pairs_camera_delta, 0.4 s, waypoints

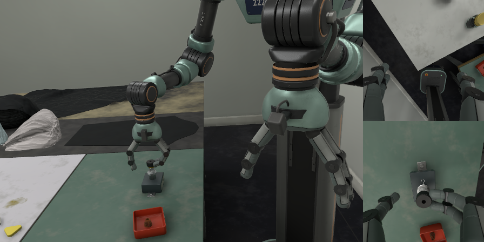R -96 139 1075, 8 94 33, 99 -4 -12, 56, tips 0 -56 145, 12 18 131, -12 17 131. L 166 89 513, 8 94 33, -80 -14 58, 126, tips 0 75 145, 12 -74 147, -12 -74 147. Camera 557, -8 -94 -33

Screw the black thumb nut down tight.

R: position x=+0 y=+0 z=-1 rotation rx=+0.0 ry=+0.1 rz=+0.1 grip=-6 thumb thumb_x=+0 thumb_y=+6 thumb_z=+2 index index_x=+0 index_y=-7 index_z=-3 middle middle_x=+0 middle_y=-7 middle_z=-3 | L: position x=+0 y=+0 z=+0 rotation rx=+0.0 ry=-0.1 rz=+0.0
